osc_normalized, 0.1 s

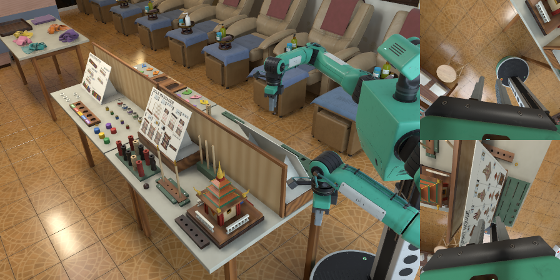R 465 -356 1275, 0 0 -100, -50 -87 0, 26. L 450 360 1278, 0 -1 -100, -29 -96 0, 26. Base. Camera 764 1170 2166, 1 -82 -57, -100 4 -7

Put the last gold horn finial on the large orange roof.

[-0.023, -0.014, 0.010, 0.002, -0.004, 0.098, 0.52, -0.001, -0.002, 0.001, 0.000, 0.000, 0.000, 0.52, 0.000, 0.000, 0.000]
